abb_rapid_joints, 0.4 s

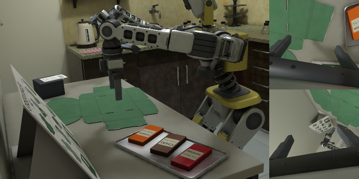R joints 45 84 -15 100 -50 62 -87, 459 -328 267, 59 72 -35, -66 18 -73, 110. L joints 107 41 -93 73 -78 100 -151, 526 260 125, 0 -5 -100, 6 100 -5, 110. Torso joints 305. Base. Camera 732 1276 447, -25 -92 -30, -96 28 -7
T_ROB_R: MoveAbsJ [44.9,83.8,-14.9,100.2,-49.8,62.3,-87.0], vmax, fine, tool0;
T_ROB_R: g_MoveTo 110.0;
T_ROB_L: MoveAbsJ [106.6,41.3,-93.2,73.0,-78.0,99.7,-150.8], vmax, fine, tool0;
T_ROB_L: g_MoveTo 110.0;
Set_torso [304.5];
Set_base [0.0,0.0,0.0];

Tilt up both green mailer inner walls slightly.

T_ROB_R: MoveAbsJ [70.2,69.5,-40.7,95.6,-59.6,72.2,-94.7], vmax, fine, tool0;
T_ROB_L: MoveAbsJ [106.7,41.2,-93.1,72.7,-78.0,99.9,-150.9], vmax, fine, tool0;
Set_torso [302.1];
